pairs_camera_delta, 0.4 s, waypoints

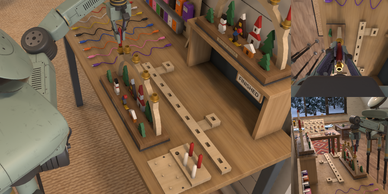R -103 -244 1341, -1 72 69, 90 -29 31, 11. Base. Camera 1004, 1 -72 -69

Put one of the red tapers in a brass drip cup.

position x=+0 y=+7 z=+7 grip=-11
